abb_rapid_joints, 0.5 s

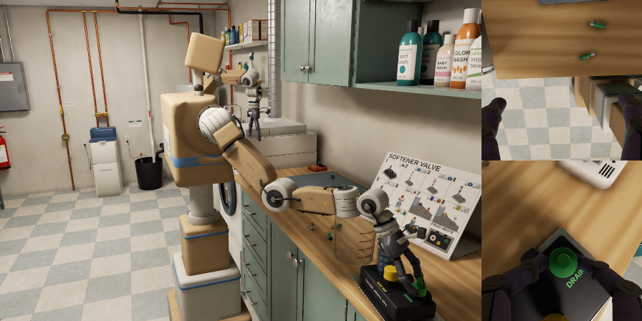R joints 31 31 37 59 8 -69 92, 414 -756 85, 30 -45 -84, -84 -55 0, 31, tips 0 -23 146, 0 25 147. L joints 132 49 -122 106 -84 26 -129, 366 368 275, 0 0 -100, 0 -100 0, 126, tips 0 75 146, 0 -74 147. Torso joints 618. Base. Camera -240 -1400 642, 28 93 -26, 96 -29 -2
T_ROB_R: MoveAbsJ [31.2,31.2,37.2,58.9,8.5,-68.7,91.8], vmax, fine, tool0;
T_ROB_R: g_MoveTo 31.1;
T_ROB_R: Set_thumb [0.0,-23.1,146.0];
T_ROB_R: Set_index [0.0,24.6,146.5];
T_ROB_L: MoveAbsJ [132.2,48.5,-121.9,106.3,-84.0,25.6,-128.6], vmax, fine, tool0;
T_ROB_L: g_MoveTo 126.1;
T_ROB_L: Set_thumb [0.0,74.6,146.0];
T_ROB_L: Set_index [0.0,-74.0,146.6];
Set_torso [618.1];
Set_base [0.0,0.0,0.0];

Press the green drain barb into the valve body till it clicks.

T_ROB_R: MoveAbsJ [31.3,31.5,36.8,61.2,9.1,-71.3,91.5], vmax, fine, tool0;
T_ROB_R: g_MoveTo 36.7;
T_ROB_R: Set_thumb [0.0,-27.2,146.0];
T_ROB_R: Set_index [0.0,26.6,146.4];
